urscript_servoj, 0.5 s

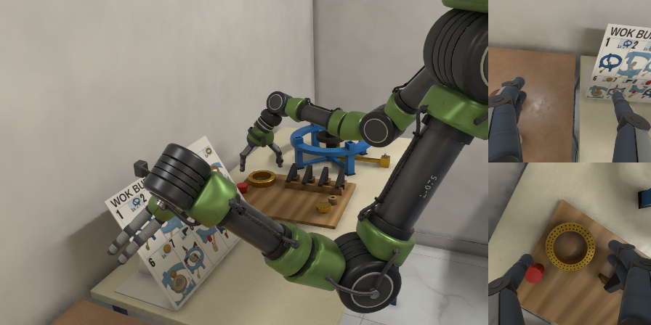R joints 12 32 67 27 -67 120, 728 -330 79, 13 -14 -98, -76 -65 0, 114, tips 0 -66 145, 12 65 146, -12 65 147. L joints 35 20 114 62 -111 76, 591 400 286, 67 0 -74, 0 -100 0, 126, tips 0 75 145, 12 -74 147, -12 -74 147. Torso joints 688. Base. Camera 73 916 719, 46 -79 -41, -88 -47 -8
servoj([0.2150, 0.5613, 1.1683, 0.4768, -1.1745, 2.0934]) # right
rq_move(24) # right
set_thumb([0.000, -0.066, 0.145]) # right
set_index([0.012, 0.065, 0.146]) # right
set_middle([-0.012, 0.065, 0.147]) # right
servoj([0.6090, 0.3514, 1.9955, 1.0746, -1.9379, 1.3182]) # left
rq_move(0) # left
set_thumb([0.000, 0.075, 0.145]) # left
set_index([0.012, -0.074, 0.147]) # left
set_middle([-0.012, -0.074, 0.147]) # left
set_torso([0.688])
set_base([0.000, 0.000, 0.0000])

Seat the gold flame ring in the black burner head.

servoj([0.2190, 0.5677, 1.0591, 0.5025, -1.0933, 2.0411]) # right
rq_move(25) # right
set_middle([-0.012, 0.065, 0.146]) # right
set_base([0.000, 0.000, 0.0001])
